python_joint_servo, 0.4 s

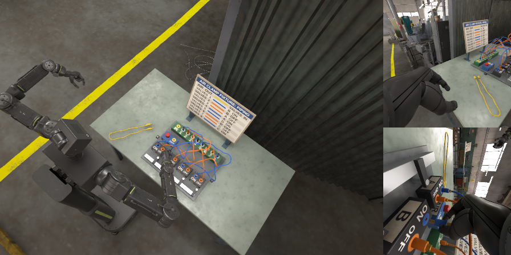R joints 29 77 -69 119 -2 -9 6, 453 -247 91, 74 -7 -67, 14 99 5, 3, tips 12 27 104, 13 48 105, 6 38 53, -9 35 47, -18 36 43. L joints 90 105 -86 104 133 -66 -12, 373 419 316, -15 -55 -82, -97 25 0, 14, tips 13 -20 104, 13 -58 105, 5 -37 62, -8 -34 55, -18 -33 50. Torso joints 845. Base. Camera 36 -566 1652, 38 19 -90, 62 -78 10
right.servo_j([0.511, 1.346, -1.200, 2.085, -0.042, -0.149, 0.102])
right.gripper.move(0.003)
right.move_thumb(0.012, 0.027, 0.104)
right.move_index(0.013, 0.048, 0.105)
right.move_middle(0.006, 0.038, 0.053)
right.move_ring(-0.009, 0.035, 0.047)
right.move_little(-0.018, 0.036, 0.043)
left.servo_j([1.572, 1.840, -1.504, 1.812, 2.315, -1.154, -0.212])
left.gripper.move(0.014)
left.move_thumb(0.013, -0.020, 0.104)
left.move_index(0.013, -0.058, 0.105)
left.move_middle(0.005, -0.037, 0.062)
left.move_ring(-0.008, -0.034, 0.055)
left.move_little(-0.018, -0.033, 0.050)
torso.move(0.845)
base.move(0.000, 0.000, 0.000)

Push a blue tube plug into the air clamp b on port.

right.servo_j([0.456, 1.322, -1.161, 2.061, -0.084, -0.143, 0.118])
right.gripper.move(0.000)
right.move_thumb(0.016, 0.055, 0.092)
right.move_index(0.018, 0.022, 0.091)
right.move_little(-0.018, 0.036, 0.042)
left.move_thumb(0.013, -0.020, 0.105)
left.move_index(0.013, -0.057, 0.106)
left.move_middle(0.005, -0.036, 0.062)
